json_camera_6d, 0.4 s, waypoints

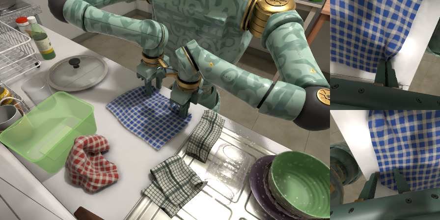R -41 -78 725, -2 66 75, -67 55 -50, 40. L 62 8 656, -3 67 75, 61 -58 54, 3. Base. Camera 810, 2 -66 -75
{"right": {"position": [-0.041, -0.078, 0.725], "rotation": [0.743, 0.513, -0.431, -0.670, 0.549, -0.500], "gripper": 0.040}, "left": {"position": [0.062, 0.008, 0.656], "rotation": [-0.794, -0.467, 0.388, 0.607, -0.582, 0.542], "gripper": 0.003}, "base": [0.000, 0.000, 0.000]}

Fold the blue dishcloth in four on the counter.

{"right": {"position": [-0.040, -0.072, 0.732], "rotation": [0.750, 0.500, -0.432, -0.661, 0.556, -0.505], "gripper": 0.040}, "left": {"position": [0.063, 0.008, 0.656], "rotation": [-0.797, -0.465, 0.386, 0.604, -0.581, 0.546], "gripper": 0.005}, "base": [0.000, 0.000, -0.001]}
